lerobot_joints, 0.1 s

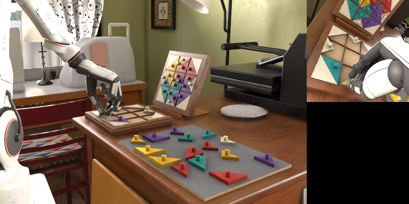R joints -62 13 108 -66 67 78, 438 415 60, 4 -6 -100, 99 -15 5, 0, tips 21 54 176, 34 76 179, 9 76 177, -14 61 80, -31 59 72. Torso joints 370. Camera 89 -664 371, 44 87 -24, 89 -45 0
{"j1.pos": -61.5, "j2.pos": 13.0, "j3.pos": 108.4, "j4.pos": -65.8, "j5.pos": 66.6, "j6.pos": 77.8, "grip.pos": 0, "thumb_x.pos": 21.5, "thumb_y.pos": 54.4, "thumb_z.pos": 176.2, "index_x.pos": 34.4, "index_y.pos": 76.3, "index_z.pos": 178.6, "middle_x.pos": 8.7, "middle_y.pos": 75.7, "middle_z.pos": 177.4, "ring_x.pos": -14.1, "ring_y.pos": 61.4, "ring_z.pos": 79.7, "little_x.pos": -31.1, "little_y.pos": 59.1, "little_z.pos": 72.1, "t1.pos": 369.9}

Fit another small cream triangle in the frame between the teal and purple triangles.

{"j1.pos": -61.8, "j2.pos": 13.2, "j3.pos": 108.7, "j4.pos": -66.0, "j5.pos": 66.3, "j6.pos": 78.6, "grip.pos": 0, "thumb_x.pos": 22.3, "thumb_y.pos": 62.8, "thumb_z.pos": 173.8, "index_x.pos": 32.8, "index_y.pos": 71.6, "index_z.pos": 176.1, "middle_x.pos": 8.6, "middle_y.pos": 71.9, "middle_z.pos": 175.6, "ring_x.pos": -14.3, "ring_y.pos": 61.7, "ring_z.pos": 79.5, "little_x.pos": -30.2, "little_y.pos": 58.6, "little_z.pos": 72.6, "t1.pos": 370.0}
